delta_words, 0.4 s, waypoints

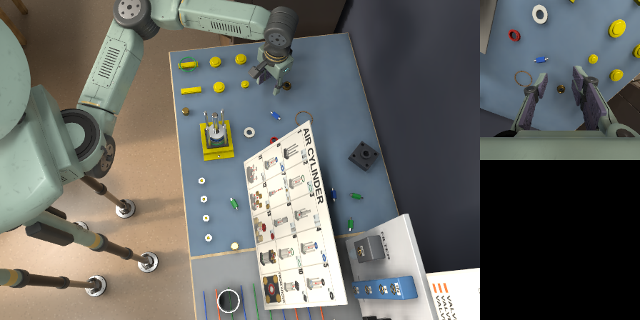R 111 994 579, -1 100 -1, -64 0 77, 44. Base. Camera 1938, 2 95 33, 100 -2 0

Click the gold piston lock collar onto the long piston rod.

R right 68 down 57 away 60 tipaway 1 ccw 13 tipright 1 B500500500
